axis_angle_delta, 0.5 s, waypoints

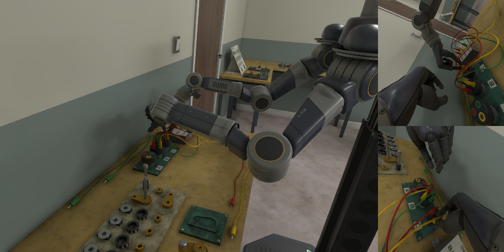R 645 46 889, -4 10 -99, 75 66 4, 0, tips 14 38 124, 16 55 126, 6 45 64, -10 42 58, -21 41 52. L 653 170 959, 57 -19 -80, -15 93 -33, 7, tips 15 -31 124, 16 -63 125, 7 -43 74, -10 -40 66, -22 -39 60. Base. Camera 268 914 1333, 28 -87 -40, -94 -33 6

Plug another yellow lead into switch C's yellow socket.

right position: 0.2 0.1 0.3; rotation: -0.56 0.82 0.10 1.5; gripper: 0.0; thumb: 0.1 0.8 -0.2; index: 0.1 -0.9 -0.3; middle: 0.0 0.0 0.0; ring: 0.0 0.0 0.0; little: 0.0 0.0 0.0
left position: 0.2 0.0 -0.1; rotation: -0.11 0.99 0.03 0.1; gripper: 0.8; thumb: -0.1 0.0 0.0; index: 0.0 0.1 0.0; middle: 0.0 0.0 0.0; ring: 0.0 0.0 0.0; little: 0.0 0.0 0.0
base: 0.0 0.0 0.0
